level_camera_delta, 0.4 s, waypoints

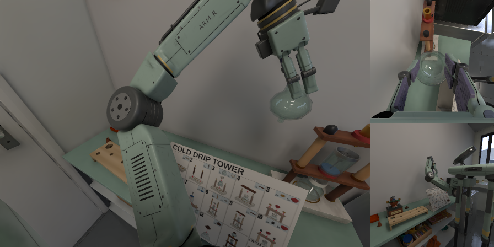R 275 96 305, 57 81 -15, -26 0 -97, 50. Base. Camera 1348, 0 57 82, 100 0 0

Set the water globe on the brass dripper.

R601482483500508500486 B500500500
